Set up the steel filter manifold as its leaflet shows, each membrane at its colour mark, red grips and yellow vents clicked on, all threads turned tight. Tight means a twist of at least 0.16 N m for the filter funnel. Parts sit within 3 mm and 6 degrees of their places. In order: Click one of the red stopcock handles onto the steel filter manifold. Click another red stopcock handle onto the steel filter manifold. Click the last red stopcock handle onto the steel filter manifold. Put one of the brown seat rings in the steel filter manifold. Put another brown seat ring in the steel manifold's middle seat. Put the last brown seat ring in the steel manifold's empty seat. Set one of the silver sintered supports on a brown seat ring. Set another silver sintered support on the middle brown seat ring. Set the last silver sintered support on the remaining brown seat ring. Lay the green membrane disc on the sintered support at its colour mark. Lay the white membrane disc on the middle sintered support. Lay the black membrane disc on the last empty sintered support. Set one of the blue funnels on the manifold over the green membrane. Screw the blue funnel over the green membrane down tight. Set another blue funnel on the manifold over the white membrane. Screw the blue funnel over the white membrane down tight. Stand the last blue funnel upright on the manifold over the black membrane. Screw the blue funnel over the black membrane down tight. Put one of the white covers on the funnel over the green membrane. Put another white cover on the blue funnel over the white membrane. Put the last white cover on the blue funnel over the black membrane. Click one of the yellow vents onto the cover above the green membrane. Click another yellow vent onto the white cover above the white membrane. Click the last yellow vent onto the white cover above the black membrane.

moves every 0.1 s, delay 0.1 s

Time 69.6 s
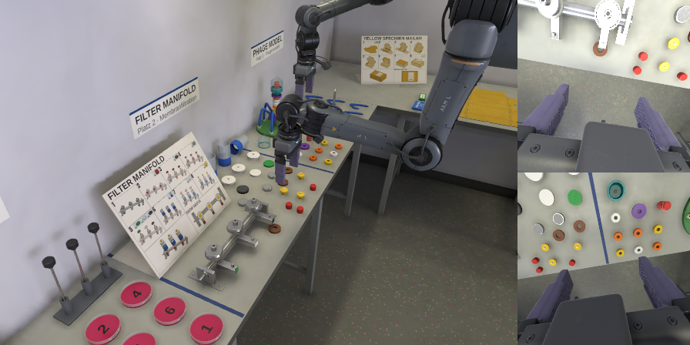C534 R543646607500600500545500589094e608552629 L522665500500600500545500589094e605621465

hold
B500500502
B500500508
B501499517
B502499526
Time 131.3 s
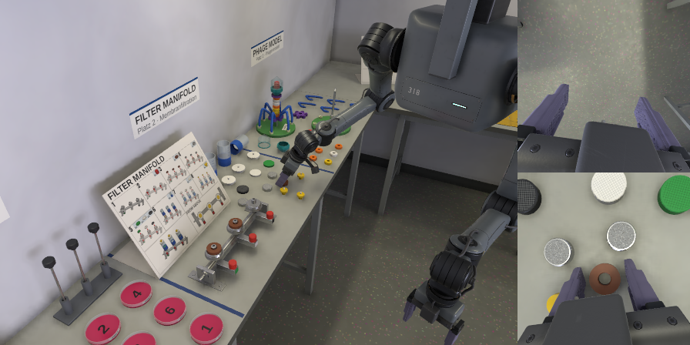C534 R521721570459590514531500595057e617646608 L604711394500600500434500575094e668666458

R500500499500500500475
hold
R500500500
hold
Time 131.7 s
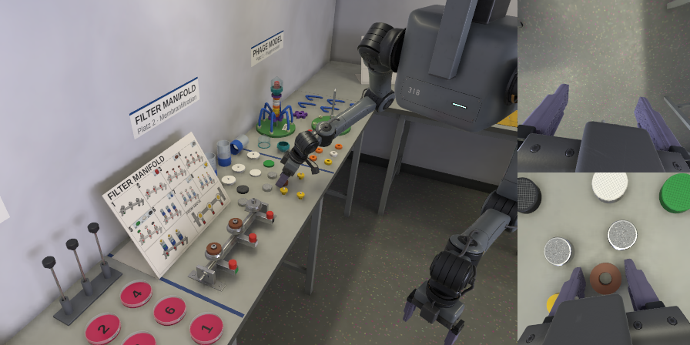C534 R521721569459590513531500595056e617646608 L604711394500600500434500575094e668666458

hold
hold
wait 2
R500495500
R499489499
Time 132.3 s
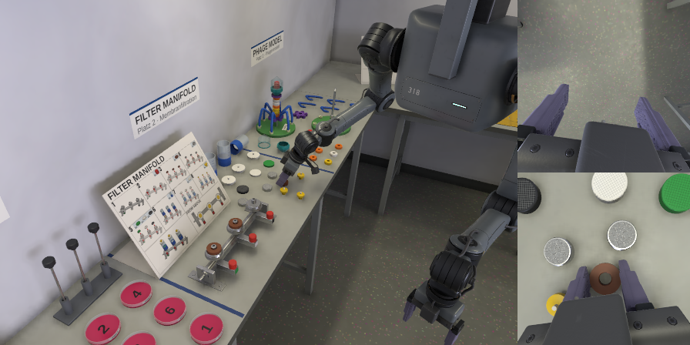C534 R521721570459590513531500595042e617646608 L604711394500600500434500575094e668666458

R495480490
R490472480500499500500e489506498
R485471471500498500500e479509498
R482474465500497500500e469512496
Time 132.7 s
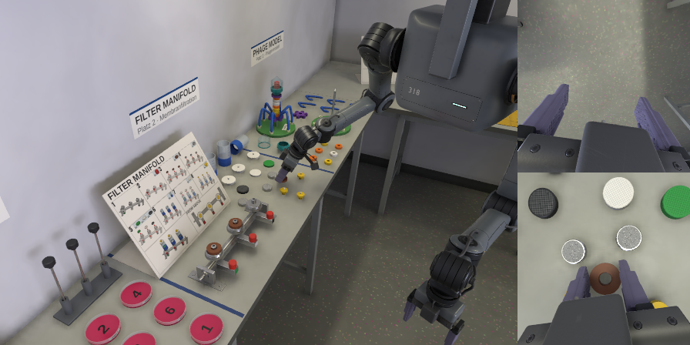C534 R519713565458590513530500595042e616647607 L604711395500600500434500575094e668666458

R481477461500497500500e463513493
R481480460500497500500e462514489
R481482459500497500500e461514485
R479483461500496500500e463514478
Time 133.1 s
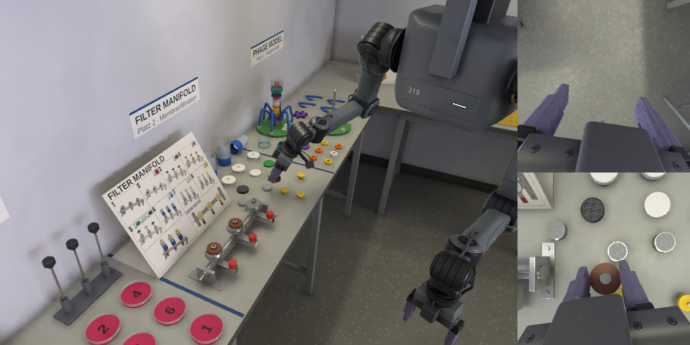C534 R511703548458590511526500597042e599652605 L604711394500600500434500575094e668666458

R479486458499496499500
R481488457499497500500
R479488459500497501500
R479489460500497500500
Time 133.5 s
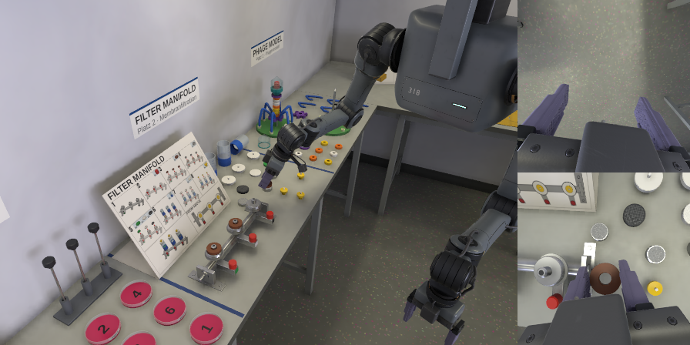C534 R502696530457590508521500598042e583658594 L604711394500600500434500575094e668666458

R482493463
R486496469500498500500
R491498480
R494499489
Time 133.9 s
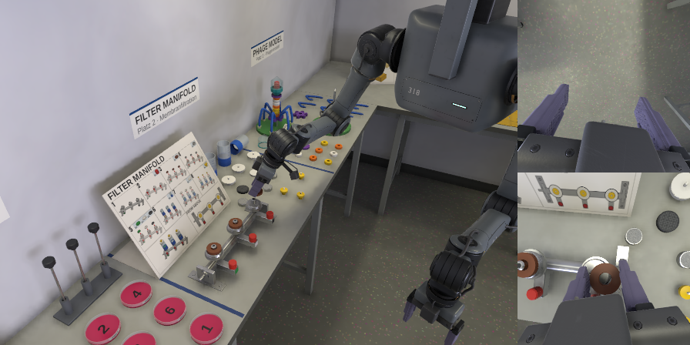C534 R494692513457590507517500599042e570660582 L604711394500600500434500575094e668666458

R498500495
R500500498
hold
hold
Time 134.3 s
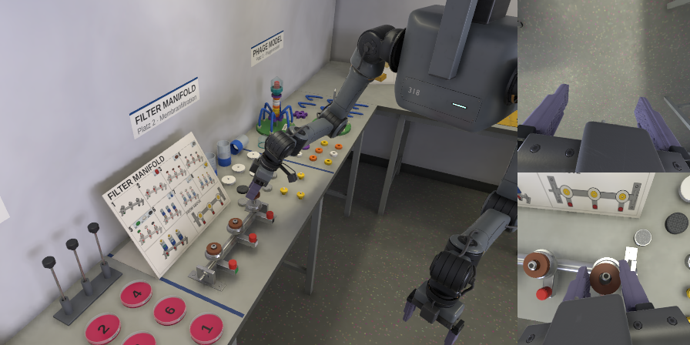C534 R493692510457590507517500599042e567660579 L604711394500600500434500575094e668666458

R500504500
R500508500
R500511501
R500511501
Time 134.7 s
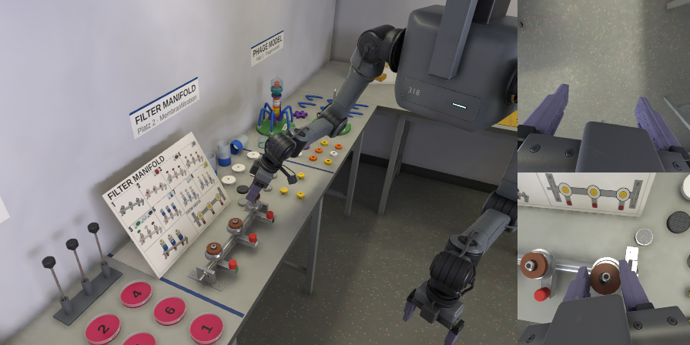C534 R493695510457590507517500599042e568660580 L604711394500600500434500575094e668666458

R500508500
R500504500
R500502500
hold
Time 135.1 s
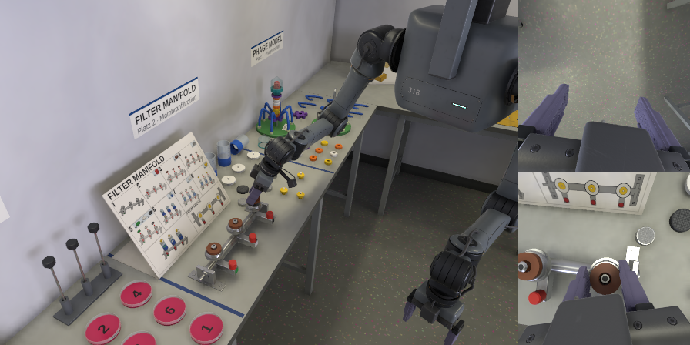C534 R493698511457590507517500599042e568660580 L604711394500600500434500575094e668666458

hold
hold
R500503500
R500506500
R500506500
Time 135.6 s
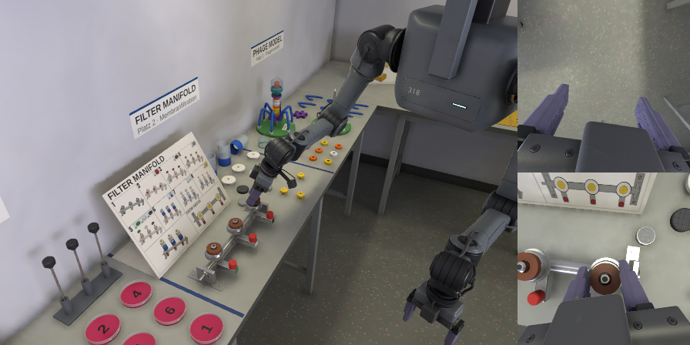C534 R493699510457590507517500599042e568660580 L604711394500600500434500575094e668666458

R500504500500500500515
R500502500
hold
hold
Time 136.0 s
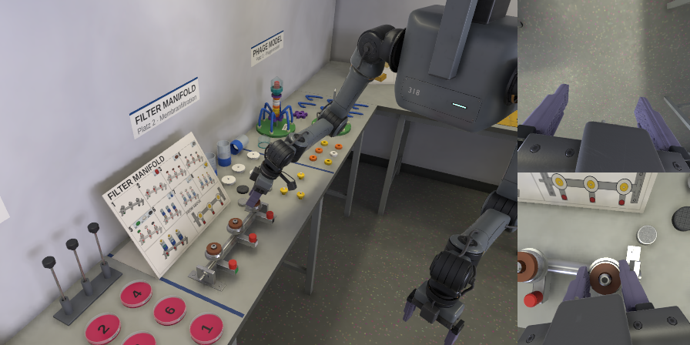C534 R493700510457590507517500599042e568659581 L604711394500600500434500575094e668666458

hold
hold
R500499500
R500495500
R501489502499501500496
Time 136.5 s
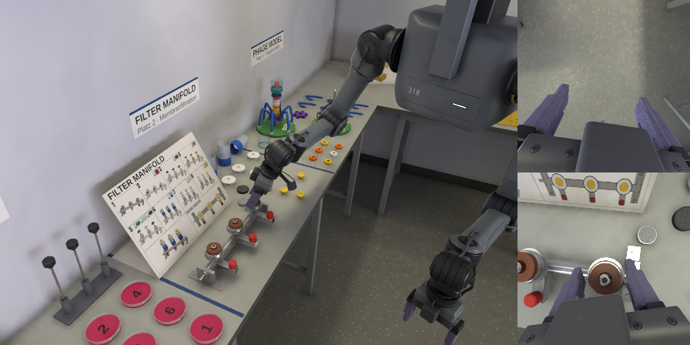C534 R493700510457590507517500599057e568660581 L604711394500600500434500575094e668666458

R503479512498504499500
R507474524497509497500
R511483537496514496500
R514497547496518495500
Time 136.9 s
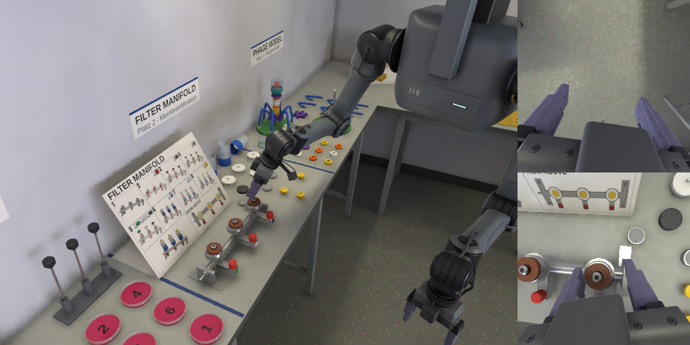C534 R494693514458591507521502598056e572661581 L604711394500600500434500575094e668666458

R515508552495521494500
R515515551495522494500
R515519549496523495500
R514520548497524495500
